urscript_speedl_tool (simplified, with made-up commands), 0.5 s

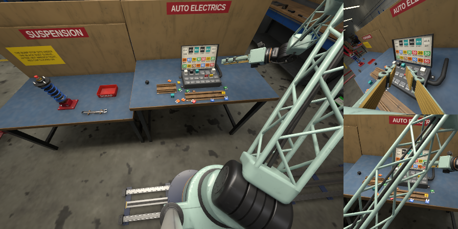R 417 492 832, -71 47 53, 70 47 53, 38. Base. Camera 1585, 0 82 57, 100 0 0

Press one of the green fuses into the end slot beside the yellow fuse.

speedl(in_tool([-0.050, 0.064, -0.025, -0.36, -0.80, -0.01]), a=5)
rq_move(200)
set_base([0.000, 0.000, 0.000])
